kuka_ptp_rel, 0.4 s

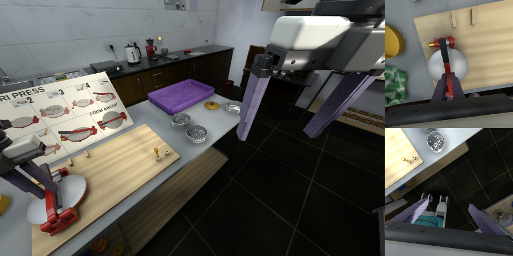R joints 143 44 -104 112 -47 99 -113, 328 -177 314, 0 0 -100, 0 -100 0, 128. L joints 113 86 -111 110 101 -96 64, 339 419 89, -13 -11 -98, 64 -77 0, 16. Torso joints 354. Base. Camera 154 -4 481, 75 -4 -66, -5 -100 0

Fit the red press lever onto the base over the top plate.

L: PTP_REL {A1 -1.31, A2 0.05, A3 -0.56, A4 0.06, A5 -0.76, A6 1.70, A7 -0.27}
L: GRIP(0.0)
